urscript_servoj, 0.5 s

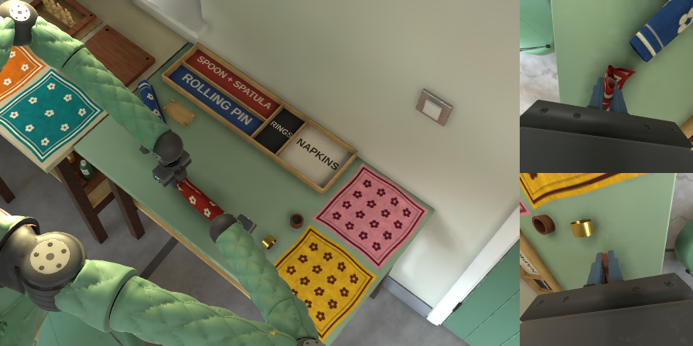R joints 82 89 -122 134 37 -57 -12, 477 -477 51, 33 -8 -94, -91 22 -34, 9. L joints 87 4 -116 103 79 -65 -4, 559 -208 47, 0 0 -100, 96 -28 0, 11. Torso joints 735. Base. Camera -160 -813 1809, 43 19 -88, 42 -91 0
servoj([1.4300, 1.5456, -2.1263, 2.3357, 0.6459, -0.9872, -0.2043]) # right
rq_move(235) # right
servoj([1.5134, 0.0654, -2.0301, 1.7975, 1.3852, -1.1326, -0.0631]) # left
rq_move(230) # left
set_torso([0.735])
set_base([0.000, 0.000, 0.0000])

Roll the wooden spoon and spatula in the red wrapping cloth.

servoj([1.4562, 1.5305, -2.0877, 2.2664, 0.7443, -0.9670, -0.2923]) # right
rq_move(242) # right
servoj([1.5256, 0.0279, -2.0237, 1.7347, 1.3451, -1.1223, -0.0524]) # left
rq_move(241) # left
set_torso([0.737])
set_base([0.000, 0.000, 0.0004])
